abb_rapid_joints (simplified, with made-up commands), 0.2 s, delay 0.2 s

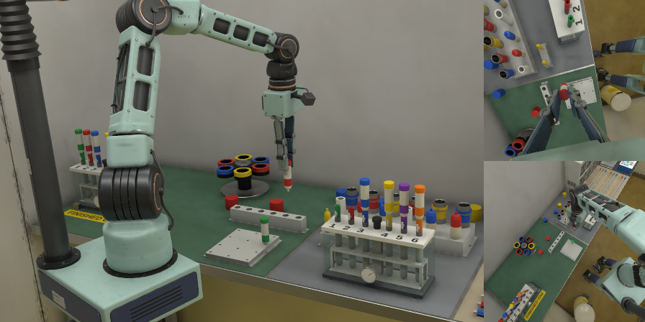R joints -44 27 -51 98 22 67 61, 504 50 1105, -1 0 -100, -96 -28 1, 20. Torso joints 409. Base. Camera -589 -1055 1640, 62 72 -32, 74 -67 -7
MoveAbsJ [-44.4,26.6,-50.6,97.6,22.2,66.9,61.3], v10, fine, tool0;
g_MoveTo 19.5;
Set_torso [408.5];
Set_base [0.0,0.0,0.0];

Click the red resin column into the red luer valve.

MoveAbsJ [-33.9,24.5,-52.1,95.0,20.2,71.0,51.6], v300, fine, tool0;
g_MoveTo 0.4;
Set_base [0.1,0.1,0.0];
